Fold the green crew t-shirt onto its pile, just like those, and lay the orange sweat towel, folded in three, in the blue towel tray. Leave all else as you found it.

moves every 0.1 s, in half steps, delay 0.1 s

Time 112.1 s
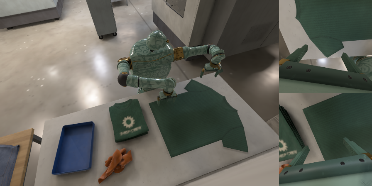C552 R536713388499600501598501520110e465652399 L633711450499600501400499502110e650686513

hold
R499494501 L499496501
R499484501e500484506 L499486501e500486503
R500472503e502470513 L500472503e499470504
R500462503e503458517 L499460504e499456507
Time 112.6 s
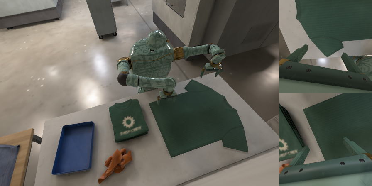C552 R536711388499600500598501520110e465651400 L633709450499600501400499502110e650685513

R499454504e503452517 L499454504499500499500e499450507
R499444501499500499500e503446520 L499444501e499444504
R499446501e502450518 L499446501e500446503
R500456500e503458514 L499456501e499452504
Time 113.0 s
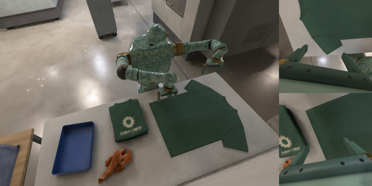C552 R536700389500600500598500520110e466641404 L633698450500600500400500502110e650674514

R500462500e504462513 L500462500e499454504
R500458500e504460513 L500458500e499452504
R499460501e504460513 L499458501e499454504
R499462501e504462513 L499462501e499456504
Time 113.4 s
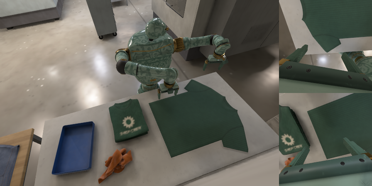C552 R536691388500600500598500520110e466632407 L633690450500600500400500502110e650663515

R500464500e504466510 L500464500e499458504
R500464500e504466510 L500464500e499458504
R499466501e504466510 L500464500e499458504
R499466501e504466510 L500466500e499458504
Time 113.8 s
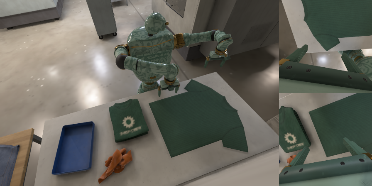C552 R536684388500600500598500520110e467624409 L633682450500600500400500502110e649654516

R500466500e506466508 L500466500e499456504
R500464500e506464508 L500462500e499452504
R500460500e504460510 L499458501e499448504
R499456501500500500500e506458511 L499454501e497444506
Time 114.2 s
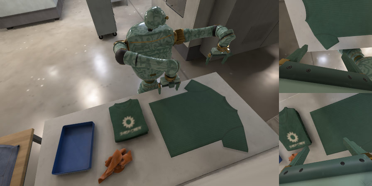C552 R536676388500600500598500520110e468616411 L633674450500600500400500502110e649644516

R499458501e507458510 L500458500500500500500e497440506
R500468500e506464508 L500466500e497442509
R500482500500500500500e504478504 L500480500e499460507
R499492499e503492500 Le500482503
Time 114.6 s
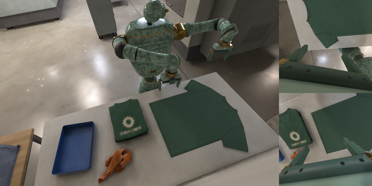C552 R536669388500600500598500520110e469608413 L633666450500600500400500502110e648632518

Re500496500 L500498500501500501500
R500498500500500500500
hold
hold
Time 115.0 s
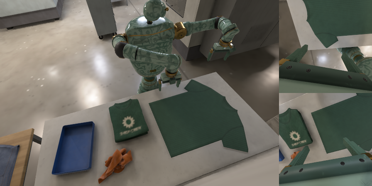C552 R536669388499600500598501520110e469606414 L633666450499600501400499502110e648629518

hold
B499505502
B498514506
B497523510
B495531513
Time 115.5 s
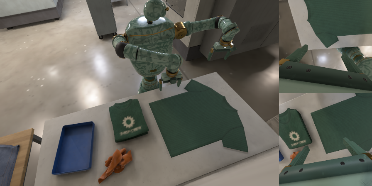C552 R538668389500600500598500521110e472606414 L635666451500600501400500501110e651629520

L506502503 B494536515
B494538516
B494537515
B495533513
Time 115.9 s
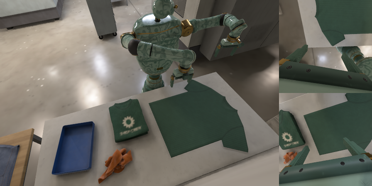C552 R558668396499600500597501525110e490606418 L652666463499600501400499497110e664629531

B496526511
B498518508
hold
hold
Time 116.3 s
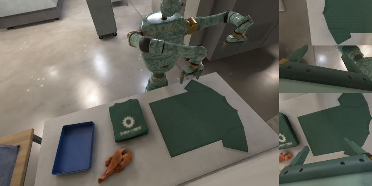C552 R573668402499600500596501528110e504606422 L665667472499600501400499494110e674629540

hold
hold
hold
hold
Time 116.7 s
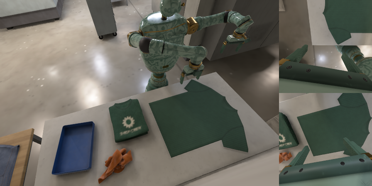C552 R573668402499600500596500528110e504606422 L664666472499600501400499493110e674629541

hold
hold
L499500501
L501504501
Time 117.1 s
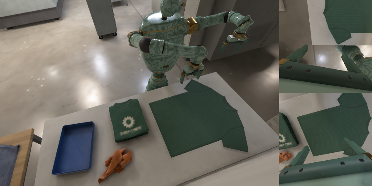C552 R573668402499600500596501528110e504606422 L664666472499600501400499493110e674629541

L501510501
L500520503503498500500
L500528503503496500500
L501536504503496500500
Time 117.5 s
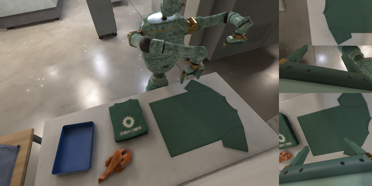C552 R573668402499600500596501528110e504606422 L665669472499600501400499493110e674630541

L500544506503498503500
L497552506503498503500
L492560503504498501500e500520503
L487566502503500500500e500512500
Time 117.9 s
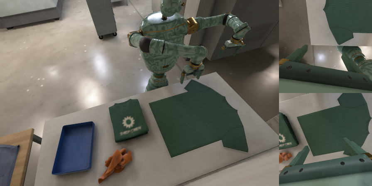C552 R573668402499600500596501528110e504606422 L665678473498600504400498491110e674635542

L483570500503502500500e501490496
L479574502504504501500e500492500
Re499504501 L472578500503508503500e499576490
L465580496501510501500e497598489
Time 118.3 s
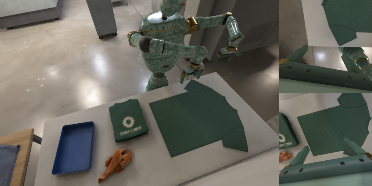C552 R573668402499600500596501528110e504606422 L661693473497600507400498492110e674634540

L448590485500518503500e497588475
L432602484501524501500e497570463
L433588488500522500500e497546466
L438574495497522500500e497530472
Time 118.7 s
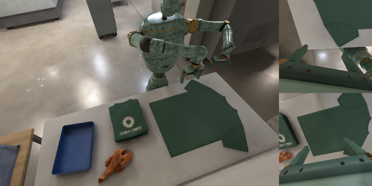C552 R573668402499600500596501528110e504606422 L653710472496600509400496502110e674650537

L438568498496524501500e497524472
L439562499496526501500e496522470
L439556499496528501500e496520468
L439550502494528500500e497514466
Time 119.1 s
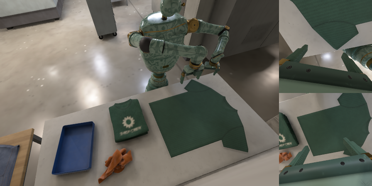C552 R573668402499600500596501528110e504606422 L639725471498600507402496519110e673656530

L442544505494528500500e497512466
L448538507494528500500e496510468
L453534510497528500500e496508468
L458528512497526500500e497504469
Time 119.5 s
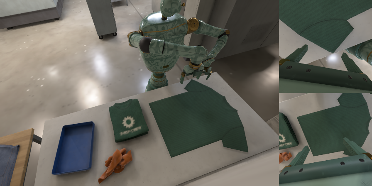C552 R573668402499600500596501528110e504606422 L627736471499600504408498540110e672659523

L463524512496524501500e497498472
L469520512496522501500e497498477
L475516512497520500500e497500480
L480514511497518500500e497500483
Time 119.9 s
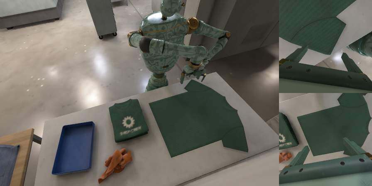C552 R573668402499600500596501528110e504606422 L619741473499600502417499556110e671660516

L486510509497514500500e498496484
L490506507499508499500e500498489
L494502506500504500500e499498493
L497500503500502500500
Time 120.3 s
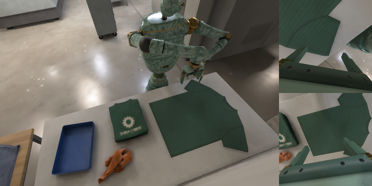C552 R573668402499600500596501528110e504606422 L616744475500600500424500564110e671660513

hold
hold
R489512503500508500497
R480524506500516500494
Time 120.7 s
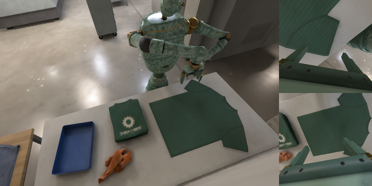C552 R573669402499600500596501528110e504606422 L616744476500600500424500565110e671659513

R473534507500520500500
R469536509500522500495
R466540509500526500500
R463544509500528500495
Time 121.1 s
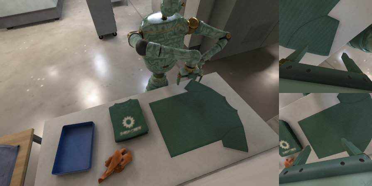C552 R567676403499600500599501512099e498609419 L616744476500600500424500565110e671659513

R460550509500528500500
R459550510500530500495
R456554513500532500500
R455556512500534500494
